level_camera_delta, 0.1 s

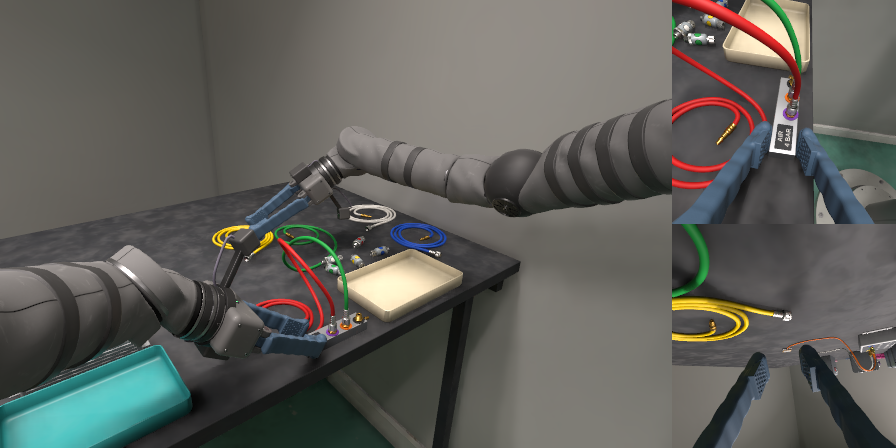R -154 325 751, -79 56 -26, 32 1 -95, 34. L -37 371 466, 64 59 49, 61 0 -79, 27. Camera 396, 1 39 92, 100 -1 0

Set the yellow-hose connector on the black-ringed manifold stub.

R497515501501502499500 L500500500500500500490
